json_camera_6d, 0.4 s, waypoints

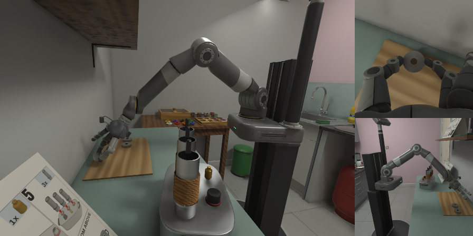R -357 165 771, -55 82 -11, -52 -24 82, 52, tips 0 -38 177, 30 125 157, 0 37 177, -30 124 157. Base. Camera 419, 4 -97 -24
{"arm": {"position": [-0.357, 0.165, 0.771], "rotation": [-0.647, -0.512, -0.565, -0.524, -0.240, 0.817], "gripper": 0.052, "thumb": [0.000, -0.038, 0.177], "index": [0.030, 0.125, 0.157], "middle": [0.000, 0.037, 0.177], "ring": [-0.030, 0.124, 0.157]}, "base": [0.000, 0.000, 0.000]}

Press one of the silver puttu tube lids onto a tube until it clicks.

{"arm": {"position": [-0.356, 0.139, 0.765], "rotation": [-0.647, -0.506, -0.570, -0.525, -0.247, 0.815], "gripper": 0.037, "thumb": [0.000, -0.034, 0.176], "index": [0.030, 0.124, 0.157], "middle": [0.000, 0.030, 0.179], "ring": [-0.030, 0.124, 0.157]}, "base": [0.000, 0.000, 0.001]}
